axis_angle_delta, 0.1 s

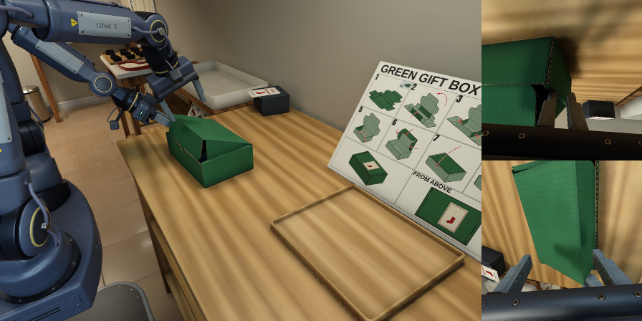R 484 7 179, 33 18 -93, -94 0 -34, 88. L 468 124 89, 73 -18 -66, 23 97 -1, 14. Base. Camera 233 -760 478, 40 76 -52, 87 -50 -6

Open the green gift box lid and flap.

right position: 1.1 0.5 -2.2; rotation: 0.92 -0.39 -0.02 0.2
left position: -0.1 0.0 -0.8; rotation: 0.64 0.75 -0.18 1.5
base: 0.0 0.0 0.0
